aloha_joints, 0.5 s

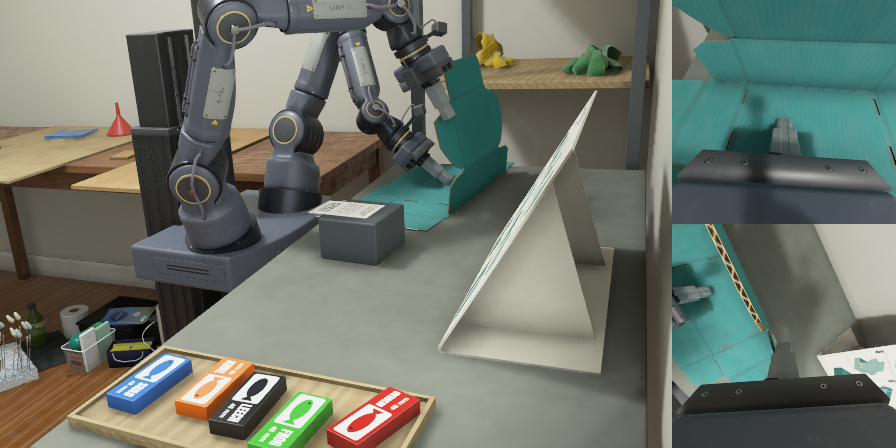R joints -23 28 21 80 -38 64 -19, 515 14 1002, 43 14 -89, 85 -39 35, 0. L joints 0 16 10 140 -135 36 125, 451 194 818, 77 5 -63, -1 -100 -10, 0. Torso joints 358. Base. Camera 942 -1291 1237, -44 84 -31, 89 45 -6
[0.002, 0.283, 0.174, 2.437, -2.363, 0.636, 2.174, 0.00, -0.406, 0.487, 0.363, 1.403, -0.667, 1.123, -0.323, 0.00, 0.358, 0.000, 0.000, 0.000]

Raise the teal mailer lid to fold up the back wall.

[0.006, 0.308, 0.164, 2.431, -2.350, 0.620, 2.161, 0.00, -0.476, 0.321, 0.376, 1.774, -0.683, 0.998, -0.099, 0.00, 0.357, 0.000, 0.000, 0.000]
